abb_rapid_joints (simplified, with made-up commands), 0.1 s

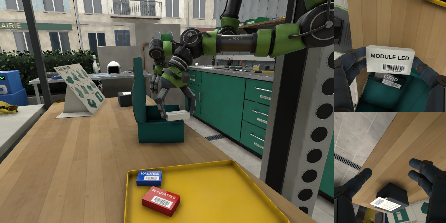R joints 3 5 85 -42 -100 -64, 486 -335 123, 14 -13 -98, 50 87 -4, 65, tips 0 -42 146, 12 41 147, -12 40 146. L joints -23 -10 102 -33 -66 -137, 430 148 124, -4 14 -99, 96 27 0, 74, tips 0 45 145, 12 -46 146, -12 -46 147. Torso joints 808. Base. Camera 491 754 316, -5 -96 -29, -100 5 -2
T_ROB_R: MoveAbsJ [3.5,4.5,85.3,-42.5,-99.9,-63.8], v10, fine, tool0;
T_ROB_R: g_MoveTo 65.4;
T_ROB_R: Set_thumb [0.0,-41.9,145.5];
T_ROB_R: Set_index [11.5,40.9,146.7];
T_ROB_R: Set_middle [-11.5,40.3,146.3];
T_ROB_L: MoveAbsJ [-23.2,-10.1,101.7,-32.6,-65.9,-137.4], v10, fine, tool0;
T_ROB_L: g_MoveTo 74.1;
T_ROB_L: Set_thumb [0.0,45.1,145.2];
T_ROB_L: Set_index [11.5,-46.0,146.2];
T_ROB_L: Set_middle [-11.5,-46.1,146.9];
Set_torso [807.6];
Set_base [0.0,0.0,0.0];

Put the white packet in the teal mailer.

T_ROB_R: g_MoveTo 65.3;
T_ROB_R: Set_thumb [0.0,-42.0,145.5];
T_ROB_R: Set_index [11.5,41.4,146.5];
T_ROB_R: Set_middle [-11.5,40.6,146.4];
T_ROB_L: MoveAbsJ [-32.1,-4.5,97.0,-33.0,-68.0,-135.1], v400, fine, tool0;
T_ROB_L: g_MoveTo 59.3;
T_ROB_L: Set_thumb [0.0,33.9,144.5];
T_ROB_L: Set_index [11.5,-35.7,145.4];
T_ROB_L: Set_middle [-11.5,-36.7,146.8];
Set_base [0.0,-0.1,0.0];
